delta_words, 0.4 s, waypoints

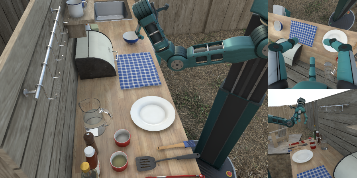R 79 515 916, 17 91 37, -11 40 -91, 80, tips 0 -54 153, 39 23 153, -39 23 153. Camera 996, 0 70 71, 100 1 0

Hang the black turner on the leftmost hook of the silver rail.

R right 48 down 53 near 102 tipaway 2 ccw 12 tipleft 5 close 29t500517500i489494500m511494500
